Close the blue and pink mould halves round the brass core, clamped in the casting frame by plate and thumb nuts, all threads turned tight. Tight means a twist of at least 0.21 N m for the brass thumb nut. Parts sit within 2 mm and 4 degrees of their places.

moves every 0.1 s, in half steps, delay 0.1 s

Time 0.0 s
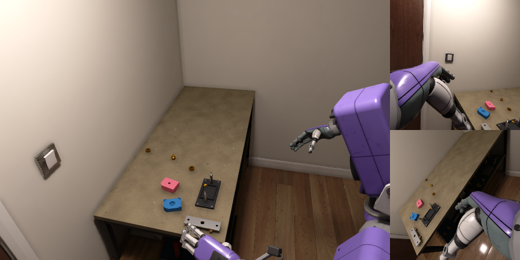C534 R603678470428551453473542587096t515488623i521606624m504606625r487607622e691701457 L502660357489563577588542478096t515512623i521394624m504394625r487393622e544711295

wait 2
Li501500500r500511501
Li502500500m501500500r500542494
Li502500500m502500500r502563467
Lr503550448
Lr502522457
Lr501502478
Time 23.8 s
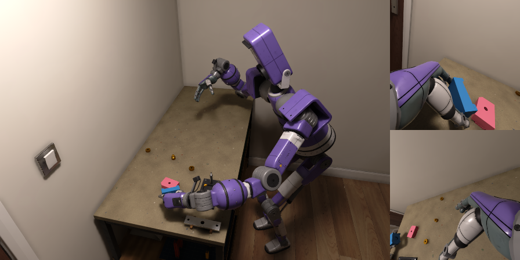C534 R507678600489551415416542536096t515488623i521606624m504606625r487607622e574701659 L463730457476557579596501528057t515504625i515409628m506455562r490457556e566704454

L500540500
L500520500
L500506500500498500500
hold
hold
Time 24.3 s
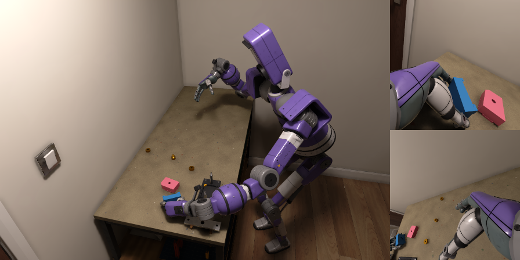C534 R507678600489551415416542536096t515488623i521606624m504606625r487607622e574701659 L463737457476556579596500529057t515504625i515409628m506455562r490457556e565704456

Lt502474501i501516501
Lt500491501i500505501
Lt500501500i500499500
Lt500501500
Lt500502500i500498499
Lt500501500i500498499
Lt500501500
Li500496499
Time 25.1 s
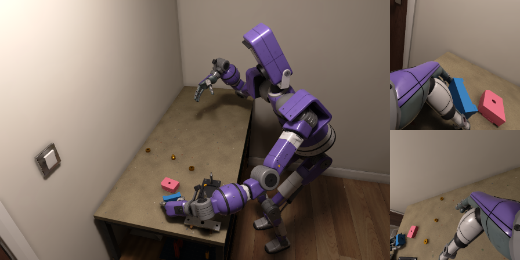C534 R507678600489551415416542536096t515488623i521606624m504606625r487607622e574701659 L463737457476556579596500529063t515509624i515408627m506455562r490457556e565704456

hold
Lt501498501i500495499
hold
Lt500497501
Lt500498500i500501500
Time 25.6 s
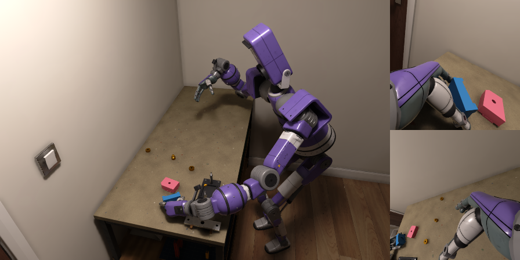C534 R507678600489551415416542536096t515488623i521606624m504606625r487607622e574701659 L463737457476556579596500529064t515508624i515404627m506455562r490457556e565704456

Lt500499500i500503501
Lt500501500
Li500501500
hold
hold
hold
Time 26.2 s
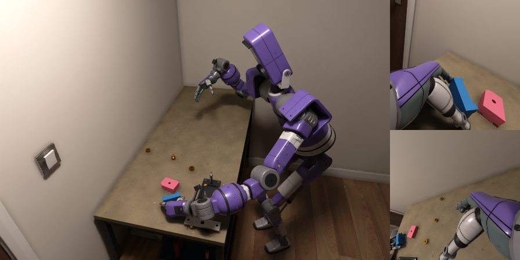C534 R507678600489551415416542536096t515488623i521606624m504606625r487607622e574701659 L463737457476556579596500529061t515507624i515408627m506455562r490457556e565704456

hold
hold
Lt499499500
hold
hold
hold
Lt501500500
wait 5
L500498500
L501494498
L504488487
L510480471t500502500i500497500m500501502r500501502
L512472459t500503499i500493498m500502507r500501505
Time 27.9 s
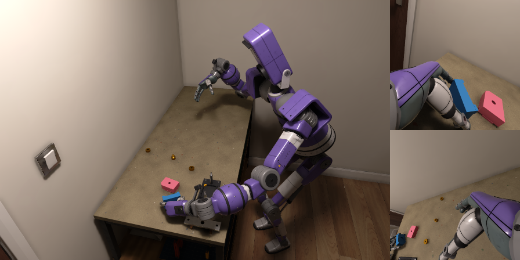C534 R507678600489551415416542536096t515488623i521606624m504606625r487607622e574701659 L464734454476556579596500529063t515508624i515406627m506455563r490458556e565703454

L512468457i500492498m500502507r500501506
L512468459i500492498m500501507r500501506
L512474463m500500505r500501505
L506486479i500496499m500499504
L502496492r500500502
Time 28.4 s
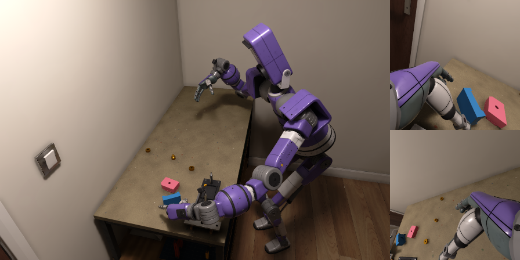C534 R507678600489551415416542536096t515488623i521606624m504606625r487607622e574701659 L467727445476556579596500529068t515510623i515397625m506457573r490460565e565698450

Lr500500501
hold
L500498500498500499500
L499492506490500497500
L496486512481498497500
L495476520470498496500
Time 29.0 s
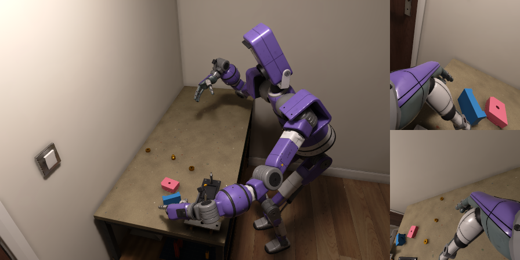C534 R507678600489551415416542536096t515488623i521606624m504606625r487607622e574701659 L466726445476560576596500529069t515510623i515397625m506456574r490460566e567699449

L496468527462496497500
L493464532453496495500e520492478
L494464535449496495500
L491458536447496494500
L490460538447496494500
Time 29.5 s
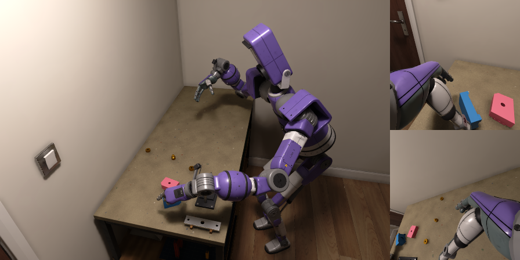C534 R507678600489551415416542536096t515488623i521606624m504606625r487607622e574701659 L464717453478589540595509531069t515510623i515397625m506456574r490460566e570697445

L490466538447496494500
L492472538446496491500
L490482538448496488500
L488492538449496486500
L487504540451496482500
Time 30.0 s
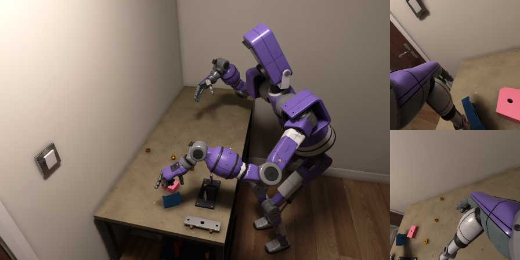C534 R507678600489551415416542536096t515488623i521606624m504606625r487607622e574701659 L462711460485599497595515529069t515510623i515397625m506456574r490460566e560691450

L489514539450496480500
L489524539451496478500
L488532538453496477500
L487536540453494474500
L488534537454494475500
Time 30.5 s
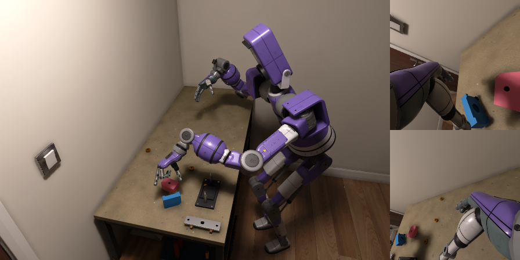C534 R507678600489551415417542536096t515488623i521606624m504606625r487607622e574701659 L460718470509585449596507528069t515510623i515397625m506456574r490460566e546687468

L489534535455496478500
L490534529461498480500
L496532507475498488500
L504532487486498493500
L506522483
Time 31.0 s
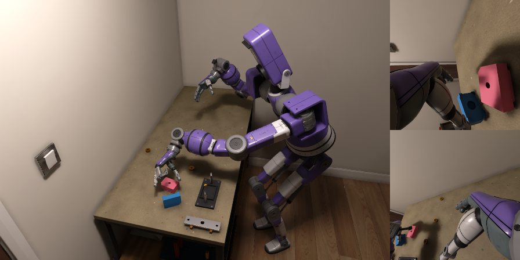C534 R507678601489551415417542536096t515488623i521606624m504606625r487607622e574701659 L459725473523564427595500530069t515510623i515397625m506456574r490460566e539686485

hold
hold
hold
hold
L505510489498502499500
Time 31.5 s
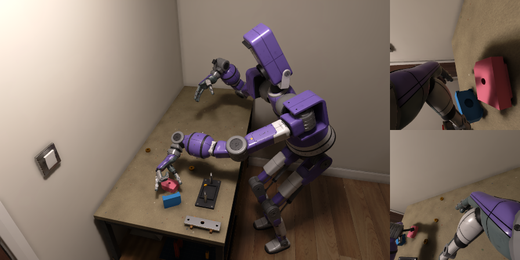C534 R507678600489551415416542536096t515488623i521606624m504606625r487607622e574701659 L459726472523564427595500530069t515510623i515397625m506456574r490460566e540687485

L509520478e509506478
L508524470497502501500
L508524470
L511528470
L508524470
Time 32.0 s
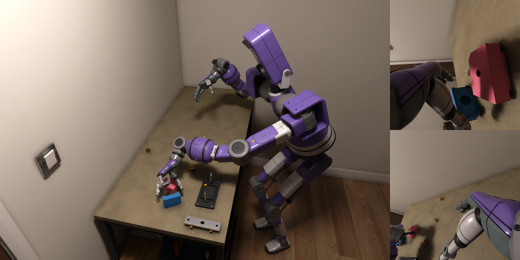C534 R507678600489551415417542536096t515488623i521606624m504606625r487607622e575701659 L461732466522563425596501528069t515510623i515397625m506456574r490460566e543690479

L508524470
L508520475
L505512485
hold
hold
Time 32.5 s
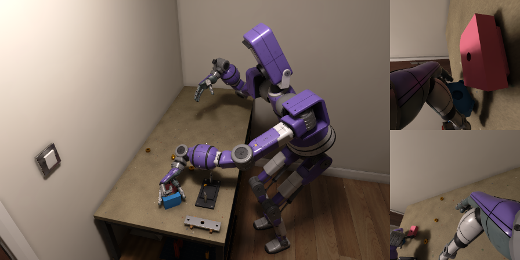C534 R507678600489551415416542536096t515488623i521606624m504606625r487607622e575701659 L463737460521563425596501528069t515510623i515397625m506456574r490460566e545692475

hold
Lt500491501i500505501
Li500505501
Lt500492501i500504500
Lt500494500i500499499
Lt500494501
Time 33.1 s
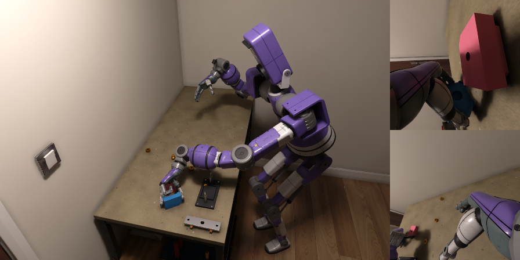C534 R507678600489551415416542536096t515488623i521606624m504606625r487607622e575701659 L463737460522563425596501528055t516501624i515405627m506456574r490460566e545692475

Lt500482501i500510502m500500498r500500498
Lt501471499i501524501m500500497r500500497
Lt501467498i501529501m500500497
L498498499i501528500m500500497r500500497
L500492500t502465497i501525500m500500497r500500497
L500478500t501465498i501524500m500500497
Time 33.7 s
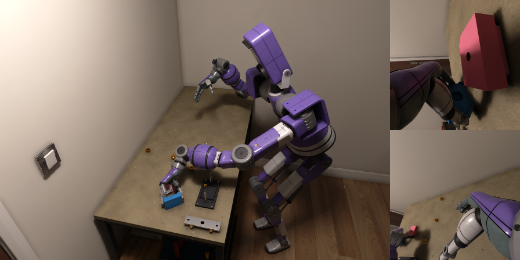C534 R507678600489551415417542536096t515488623i521606624m504606625r487607622e575701659 L463736460522563425596501528053t516500625i515410628m506456569r490460561e545692475

L500464500m500500497r500500497
L500454500505498503500
L501446498515494510500t501464497m500500497r500499497
L500456496523490516500
L501478494530486521500m500500497
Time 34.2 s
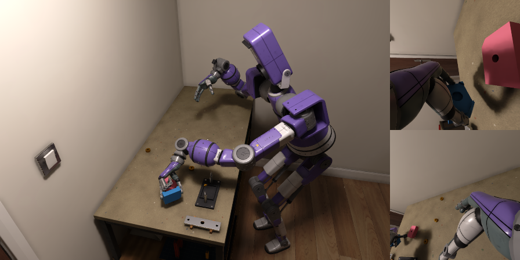C534 R507678600489551415416542536096t515488623i521606624m504606625r487607622e575701659 L463725460519574435594506534053t515500625i516410628m506456565r490459557e545689470

L503496495534484526500m500499498r500499499e516504468
L504500493534484526500
L504500493534486526500
L503500495534486526500
L504500493535486524500
